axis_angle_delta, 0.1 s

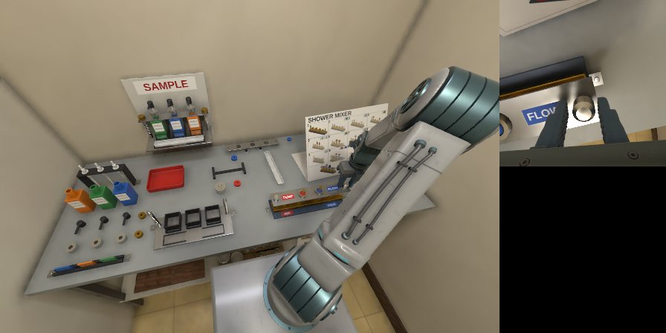R 374 -343 99, 0 0 -100, -17 -98 0, 33. Base. Head -12 49. Camera 0 134 736, 65 -13 -75, -20 -98 0

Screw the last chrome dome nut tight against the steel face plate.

position: 0.0 -0.1 0.0; rotation: 0.00 0.00 1.00 28.5
base: 0.0 0.0 0.0
